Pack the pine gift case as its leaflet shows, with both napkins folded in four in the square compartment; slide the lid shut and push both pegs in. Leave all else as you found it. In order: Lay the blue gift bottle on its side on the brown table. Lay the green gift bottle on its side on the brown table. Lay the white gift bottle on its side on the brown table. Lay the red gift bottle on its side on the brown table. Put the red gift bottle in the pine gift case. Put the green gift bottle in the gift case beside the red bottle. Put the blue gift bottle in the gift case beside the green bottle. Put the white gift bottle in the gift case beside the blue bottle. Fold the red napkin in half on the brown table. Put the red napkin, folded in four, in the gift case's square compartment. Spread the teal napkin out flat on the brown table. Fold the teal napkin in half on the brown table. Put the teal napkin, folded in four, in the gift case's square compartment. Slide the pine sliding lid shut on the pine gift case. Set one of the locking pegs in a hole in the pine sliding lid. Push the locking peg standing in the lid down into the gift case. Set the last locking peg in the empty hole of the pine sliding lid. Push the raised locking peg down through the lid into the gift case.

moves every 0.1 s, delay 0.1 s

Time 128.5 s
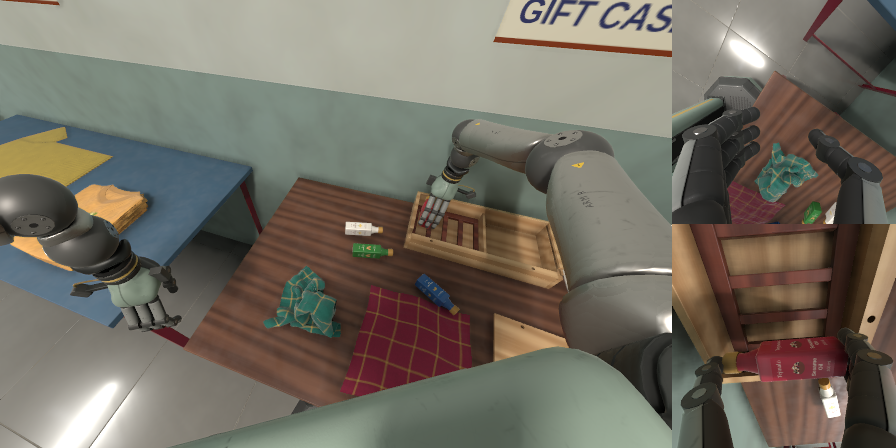C550 R583658402488599502467498405126t500422643i523569648m500577645r477577645e589556329 L407629303499600500479500598056t500538645i523464646m500464646r477464646e363528252 E488550

hold
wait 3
R500498497
hold
R499498498t500512505m500487505
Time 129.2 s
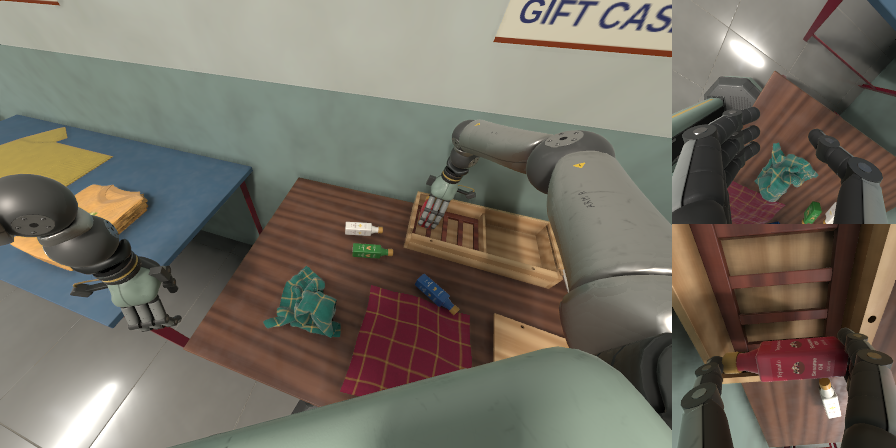C550 R583658402489599502467499406126t500422643i523569648m500577645r477577645e589556329 L407629303499600500479500598056t500538645i523464646m500464646r477464646e363528252 E488550

hold
hold
R500503497499500500500
R501508496499500499500
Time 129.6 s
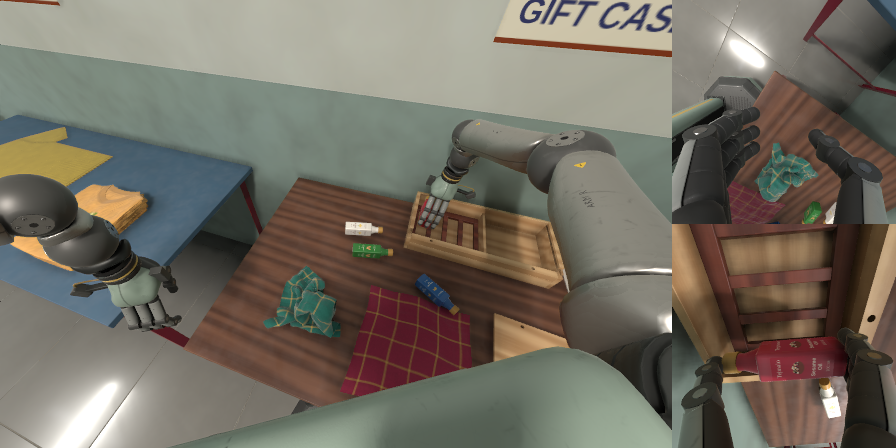C550 R583658402489599502467499406126t500421643i523569648m500576646r477576645e589556329 L407629303499600500479500598056t500538645i523464646m500464646r477464646e363528252 E488550

R501512497499500498500
R501515497499500498500
R500516498
R501514499500500499500
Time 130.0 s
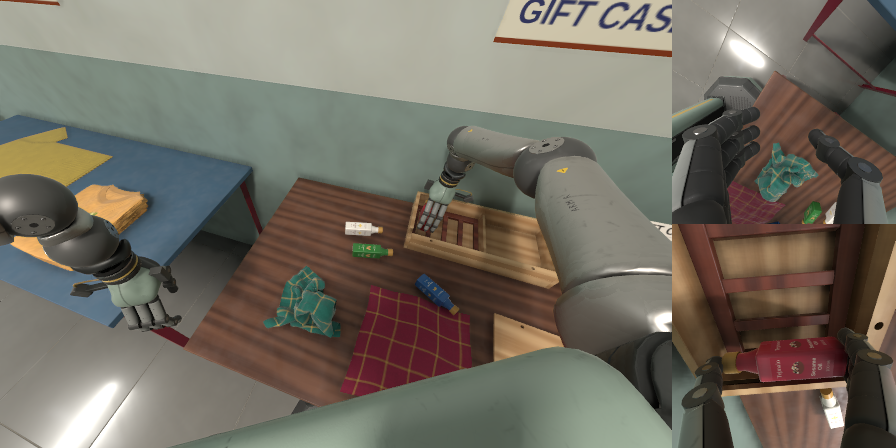C550 R584663402491600501467497406126t500421643i523569648m500576646r477576645e585560330 L407629303499600500479500598056t500538645i523464646m500464646r477464646e363528252 E488550

R501511499
R501509499
R501507498
R500505497
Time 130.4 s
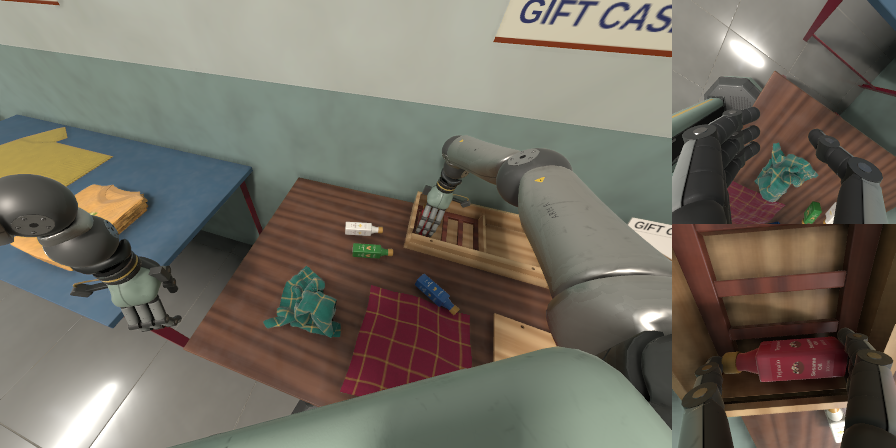C550 R584669402491600500467498406126t500421643i523569648m500576646r477576645e581566331 L407629303499600500479500598056t500538645i523464646m500464646r477464646e363528252 E488550

R500502495500500498500
R500500493499500496500
R499501494496500491500
R499502496495500487500m500488504r500495502
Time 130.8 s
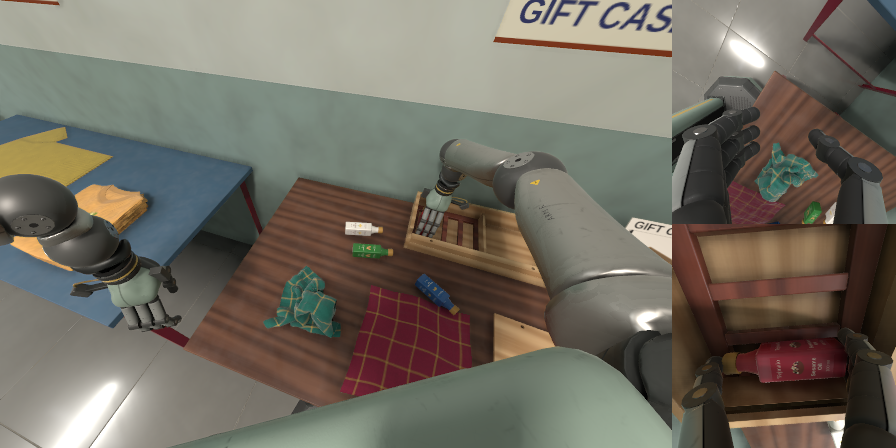C550 R584671401494600500467498405126t500421643i523569648m500576646r477576645e581566331 L407629303499600500479500598056t500538645i523464646m500464646r477464646e363528252 E488550

R498502499496500490500
R499502500498501495500
hold
hold
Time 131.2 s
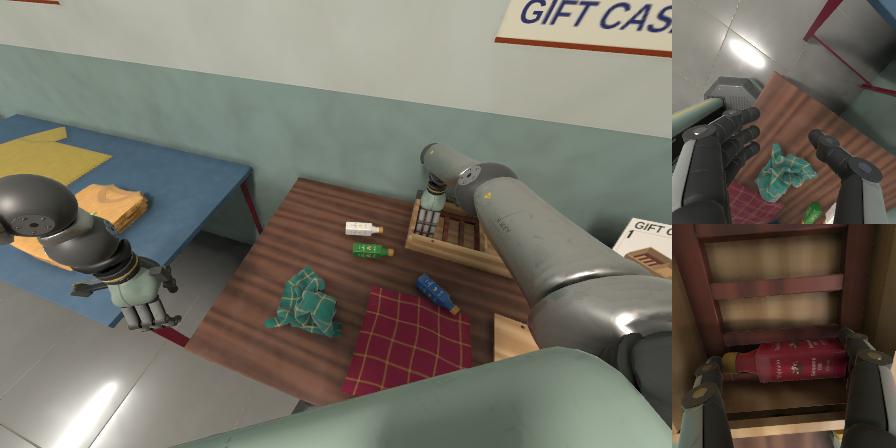C550 R584672401507600495467497406126t500421643i523569648m500576646r477576645e567574332 L407629303500600500479500598056t500538645i523464646m500464646r477464646e363528252 E488550

hold
R500499497
R499499497t500510504m500491503r500496502
Rt500503501m500497501r500499501
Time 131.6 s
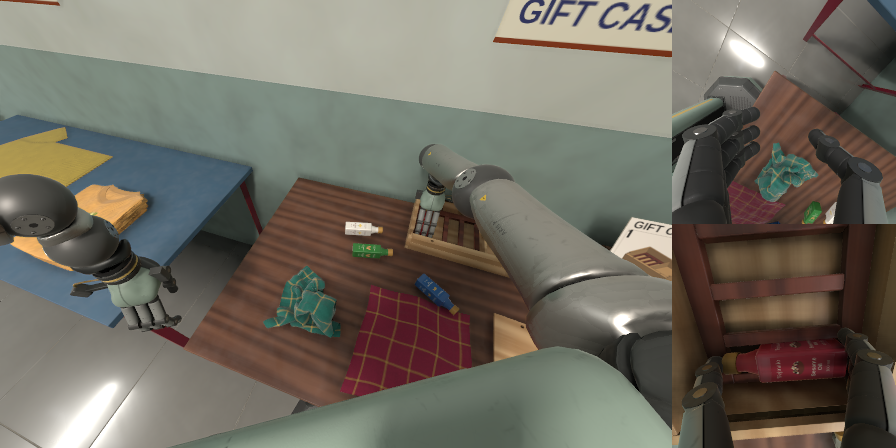C550 R583673402507600495467498406126t500421643i523569648m500576646r477576645e566574332 L407629303499600500479500598056t500538645i523464646m500464646r477464646e363528252 E488550

R500500496t500499500m500501500r500500499
Rt500499500i500501500r500500499
Rt500499500i500502500m500501500r500501500
R500499497t500500499i500502499m500500499r500502499
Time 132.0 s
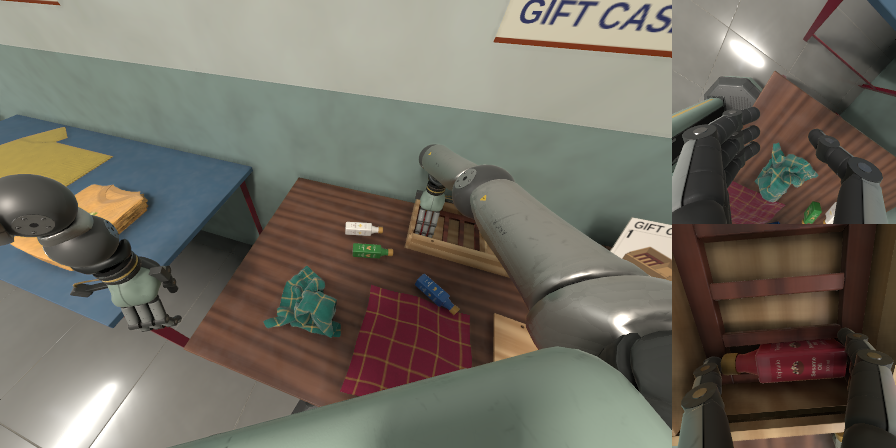C550 R583673402507600495467498406126t500418642i523569648m500578645r477577644e566574332 L407629303499600500479500598056t500538645i523464646m500464646r477464646e363528252 E488550

R500498497t500498498i500503498m500502498r500503498
R499490497500499500500t500496496i500508495m500505496r500505497
R499481498t500497497i500509495m500504497
R500471498t500499499i500508496m500502499r500502499
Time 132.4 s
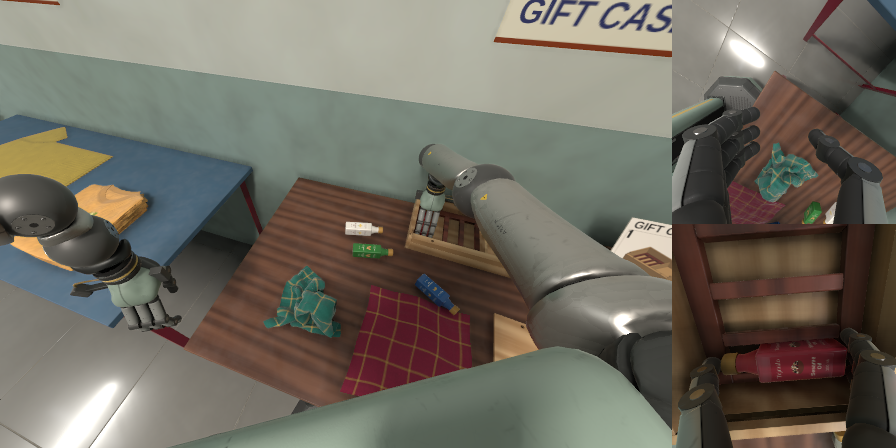C550 R583672402507600495467497406126t500417641i523573646m500580643r477580642e566573332 L407629303499600500479500598056t500538645i523464646m500464646r477464646e363528252 E488550

R500465496500501500500t500502502i500504499m500499501r500499501
R496462494500503500500t500498500i500505498m500502499r500502499
R490467491500507500500t500495497i500507495m500505496r500506496
R477478483501516500500r500505496
